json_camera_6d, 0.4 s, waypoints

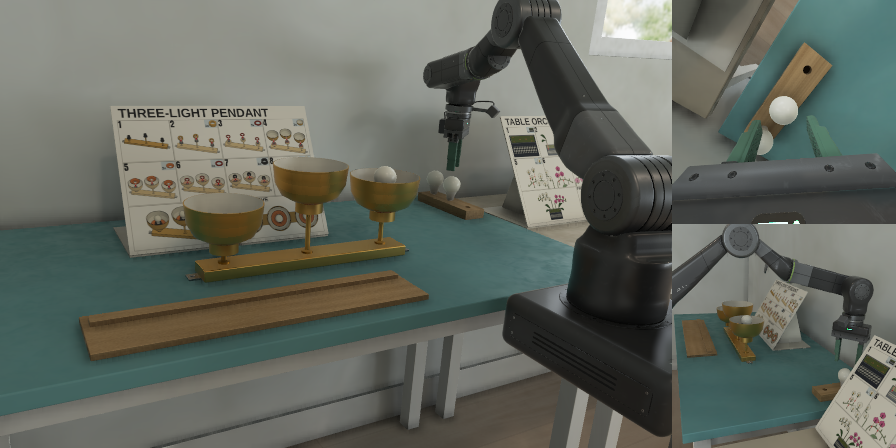R 305 -156 1594, -5 96 28, -35 25 -90, 55. Base. Camera 416, 6 -96 -29
{"arm": {"position": [0.305, -0.156, 1.594], "rotation": [0.935, 0.148, -0.321, -0.350, 0.249, -0.903], "gripper": 0.055}, "base": [0.000, 0.000, 0.000]}

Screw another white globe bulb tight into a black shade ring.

{"arm": {"position": [0.304, -0.110, 1.608], "rotation": [0.935, 0.148, -0.321, -0.350, 0.249, -0.903], "gripper": 0.055}, "base": [0.000, 0.000, 0.000]}
